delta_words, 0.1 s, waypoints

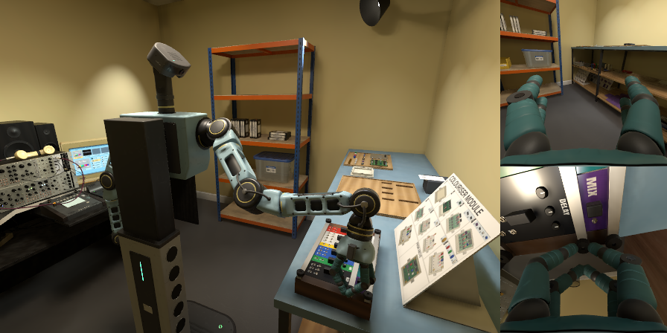R 235 473 515, -16 97 -20, 78 0 -62, 13, tips 17 -15 130, 19 14 129, -19 5 128, -19 -5 128. L -487 669 1240, 85 -10 51, 51 -4 -86, 112, tips 19 66 131, 19 -66 131, -19 -66 131, -19 66 131. Base. Camera 1401, -1 28 96, 100 2 0

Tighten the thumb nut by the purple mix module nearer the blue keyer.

R left 1 away 2 cw 9 close 13t501524488i500466478m500472479r500528479 L left 1 tipaway 0 B499500500
